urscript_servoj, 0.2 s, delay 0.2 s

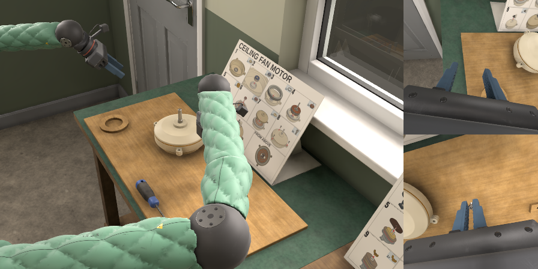R joints 104 31 -97 96 -78 89 64, 800 -58 101, -1 -1 -100, 0 -100 1, 10. L joints 103 82 -90 123 -101 59 28, 720 437 158, 66 -21 -72, -30 -96 0, 50. Torso joints 456. Base. Camera 259 -941 936, 40 70 -60, 87 -50 0
servoj([1.8175, 0.5437, -1.7011, 1.6688, -1.3597, 1.5535, 1.1119]) # right
rq_move(233) # right
servoj([1.7895, 1.4315, -1.5760, 2.1389, -1.7679, 1.0318, 0.4849]) # left
rq_move(138) # left
set_torso([0.456])
set_base([0.000, 0.000, 0.0000])

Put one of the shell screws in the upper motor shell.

servoj([1.7968, 0.3590, -1.6830, 1.4703, -1.3602, 1.5595, 1.1013]) # right
rq_move(255) # right
servoj([1.7901, 1.4314, -1.5755, 2.1405, -1.7685, 1.0326, 0.4861]) # left
set_base([0.000, 0.000, -0.0001])
